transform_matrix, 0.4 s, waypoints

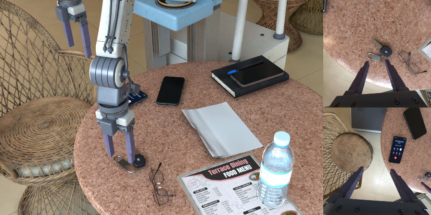R 600 107 175, 0 0 -100, 0 100 0, 80. L 714 425 41, 0 0 -100, -37 93 0, 48. Camera 1101 1035 733, -52 -60 -61, -73 68 -4
right matrix: -1.000 -0.001 0.000 0.600 -0.001 1.000 0.000 0.107 0.000 0.000 -1.000 0.175; gripper: 0.080
left matrix: -0.930 -0.367 0.000 0.714 -0.367 0.930 0.002 0.425 -0.001 0.002 -1.000 0.041; gripper: 0.048

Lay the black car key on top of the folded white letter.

left matrix: -0.625 -0.781 0.000 0.687 -0.781 0.625 0.002 0.437 -0.001 0.002 -1.000 0.042
